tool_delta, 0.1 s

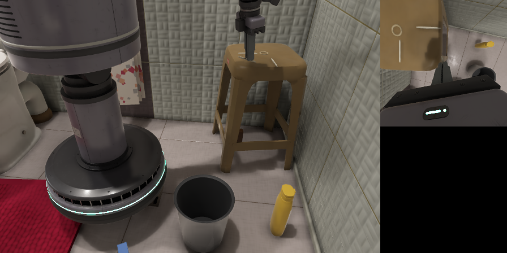R 210 331 903, 14 99 9, 31 4 -95, 2. Camera 897, 0 58 82, 100 0 0

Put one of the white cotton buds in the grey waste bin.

R463539506500492503498
